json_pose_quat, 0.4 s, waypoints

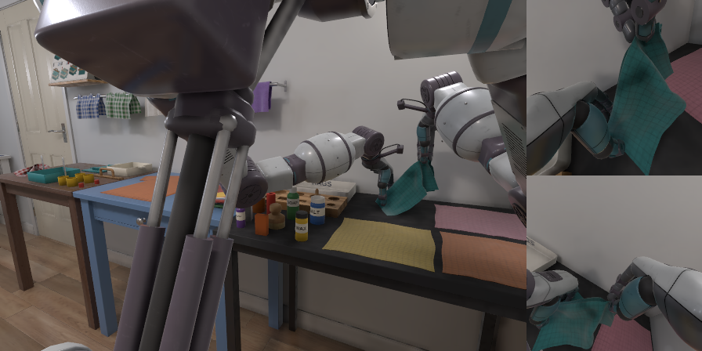R 852 -201 972, 9 -1 -100, 100 0 9, 0, tips 22 51 152, 31 68 154, 6 64 153. L 846 -92 817, -2 -14 -99, -100 10 0, 56, tips 21 -20 153, 30 -96 155, 5 -96 155. Base. Camera -241 -165 1120, 86 46 -21, 47 -88 -1
{"right": {"position": [0.852, -0.201, 0.972], "rotation": [0.037, 0.706, 0.707, 0.028], "gripper": 0.000, "thumb": [0.022, 0.051, 0.152], "index": [0.031, 0.068, 0.154], "middle": [0.006, 0.064, 0.153]}, "left": {"position": [0.846, -0.092, 0.817], "rotation": [0.055, 0.671, -0.738, 0.047], "gripper": 0.056, "thumb": [0.021, -0.020, 0.153], "index": [0.030, -0.096, 0.155], "middle": [0.005, -0.096, 0.155]}, "base": [0.000, 0.000, 0.000]}

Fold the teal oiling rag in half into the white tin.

{"right": {"thumb": [0.025, 0.076, 0.141], "index": [0.029, 0.050, 0.146], "middle": [0.006, 0.059, 0.150]}, "left": {"gripper": 0.041, "thumb": [0.021, -0.026, 0.153], "index": [0.030, -0.088, 0.155], "middle": [0.006, -0.088, 0.155]}}
